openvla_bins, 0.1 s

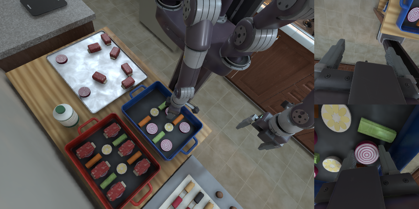R 70 36 831, -16 40 90, 28 -86 43, 52. L 351 117 610, -15 41 90, -68 -70 21, 94. Base. Camera 774, 15 -41 -90

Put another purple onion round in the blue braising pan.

128 128 129 128 128 128 172 128 128 128 128 128 128 255 128 128 128
